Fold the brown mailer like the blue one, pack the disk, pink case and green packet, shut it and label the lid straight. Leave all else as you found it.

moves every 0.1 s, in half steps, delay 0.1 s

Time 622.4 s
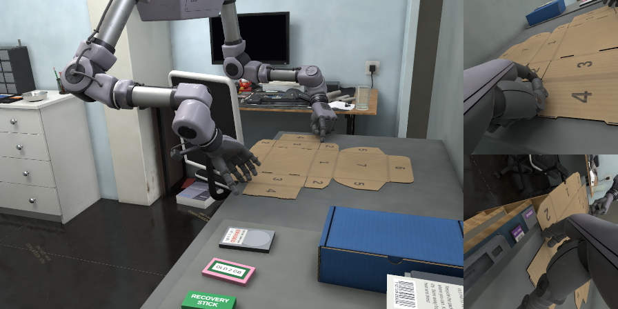C520 R505605487548584475523515596096t515488623i527614621m505606625r484606622l460602603e409538508 L577614595481594474474521594000t533422595i526392622m505460564r489462559l473464554e509556659

R495476497i499493503 L504476501i500499500
Ri499493503 Li500498499
R500498500 L500498500i500498499
Ri500498501
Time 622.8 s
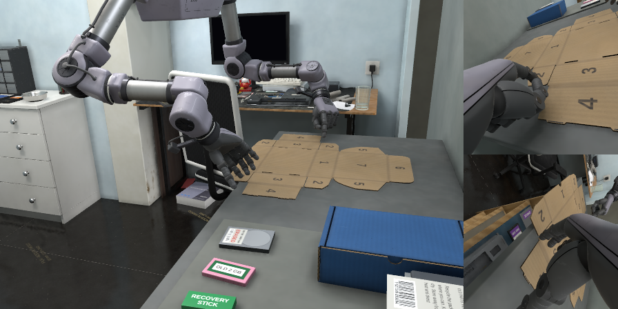C520 R504602487548584475523515596096t515488623i526607624m505606625r484606622l460602603e407535506 L578610595481595474474521594000t533422595i526391622m505460564r489462559l473464554e510555660

hold
hold
R505502542500500498500 L518504499
R507504584502500498500 L538506496
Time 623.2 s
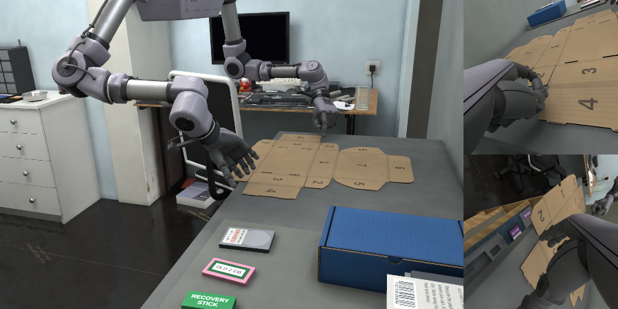C520 R504602489549584475523516596096t515488623i526606624m505606625r484606622l460602603e407537509 L579611594480595474474521594000t533422595i526390621m505460564r489462559l473464554e511555660

R509506606504500497500 L550506498
R508502600504498497500 L546508497500498500500
R507502598504498497500 L546508495
R510504602503498495500 L546508497
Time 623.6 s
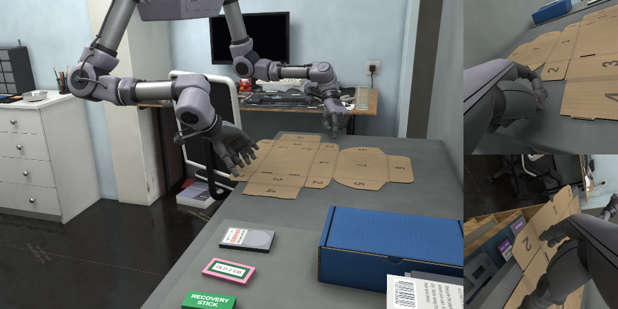C520 R506602511551583477522513597096t515488623i526606624m505606625r484606622l460602603e408546533 L589612594480594474473521594000t533422595i526390621m505460564r489462559l473464554e521554656

R510504600 L548506496
R507502592502500498500 L542506495
R505502558 L526504498500498500500
R501502522502500500500
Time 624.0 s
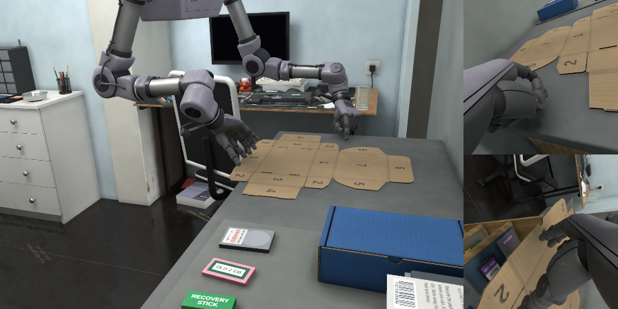C520 R508603530553582478523511597096t515488623i526606624m505606625r484606622l460602603e415548560 L597613593481594474473521594000t533422595i526390621m505460564r489462559l473464554e529552652

hold
hold
R500514500
R500528500
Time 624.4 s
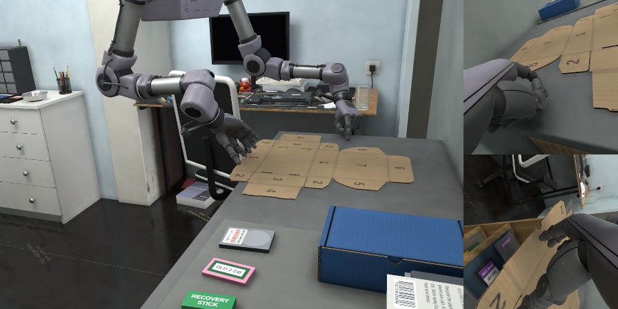C520 R508604530553582479522511597096t515488623i526606624m505606625r484606622l460602603e415548560 L597614593481594473472521594000t533422595i526390621m505460564r489462559l473464554e528552652

R500526500 L500500500
R500516500
R500514500
R500514500
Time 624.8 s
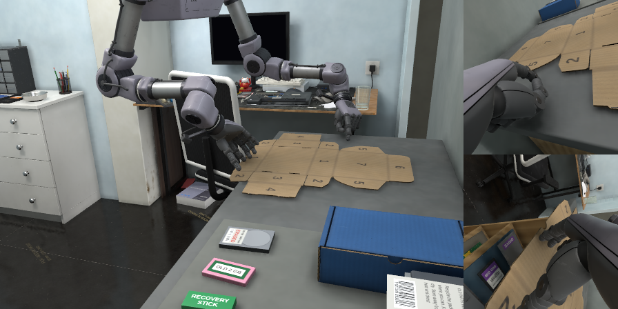C520 R508608529553582479522510597096t515488623i526606624m505606625r484606622l460602603e415549559 L597614593481594473473521594000t533422595i526390621m505460564r489462559l473464554e528552652

R500514502
R500514502 L499500496
L489500469
L480500440
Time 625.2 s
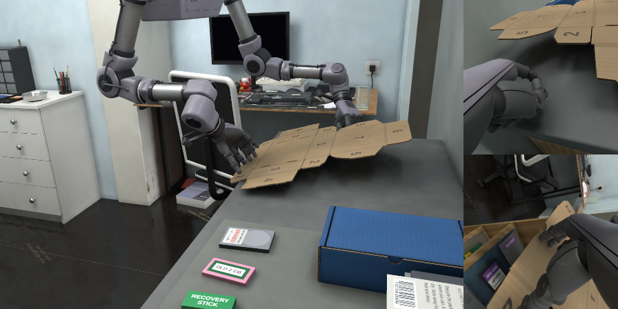C520 R508610530553582479522510597096t515488623i526605625m505606625r484606622l460602603e416549559 L597614591481594473472521594000t533422595i526390621m505460564r489462559l473464554e528553650

L474498427
L475496431498500502500
R500504500 L476496449488498514500
L478496465476496528500
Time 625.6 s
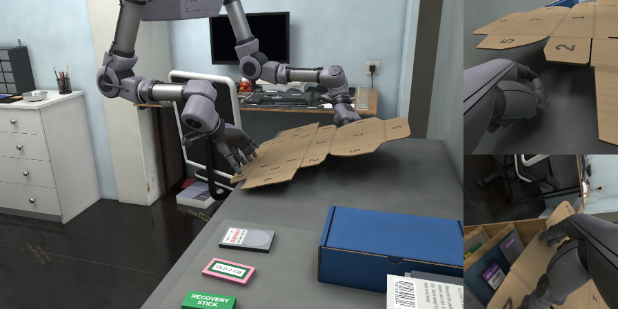C520 R508610529553582479522510597096t515488623i526606624m505607625r484606622l460602603e416549559 L591613576477592470471523593000t533422595i526390621m505460564r489462559l473464554e525554641

L480496479471496535500
L478492479467494538500
L476492479466494538500
L479492481469494535500
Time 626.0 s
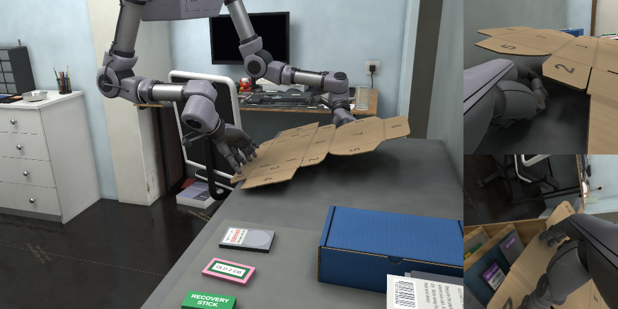C520 R508610530553582480522510597096t515488623i526606624m505607625r484606622l460602603e416549559 L585611570456574449460534585000t533422595i526390621m505460564r489462559l473464554e530552642

L488494488479496524500
hold
hold
hold
